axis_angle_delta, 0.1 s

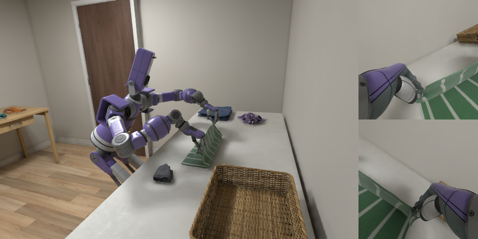R 606 -184 889, 13 7 -99, 99 4 13, 0, tips 16 44 124, 23 55 127, 6 44 122, -13 47 121. L 598 225 907, 18 -22 -96, -98 4 -19, 0, tips 17 -43 123, 21 -55 127, 2 -49 124, -13 -48 122. Base. Camera 893 -1225 1393, -34 89 -30, 94 34 -5

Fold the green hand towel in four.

right position: -1.8 0.1 -1.4; rotation: -0.14 -0.94 -0.30 1.7; thumb: 0.5 3.8 -2.3; index: -0.5 -3.0 -1.5; middle: -0.2 -0.5 -0.3; ring: 0.0 0.0 0.0
left position: -2.0 0.1 -1.7; rotation: 0.47 -0.87 0.16 3.2; thumb: 0.4 -3.5 -2.1; index: -0.3 2.8 -1.3; middle: 0.2 0.8 -0.5; ring: 0.0 0.0 0.0
base: 0.0 0.0 0.0
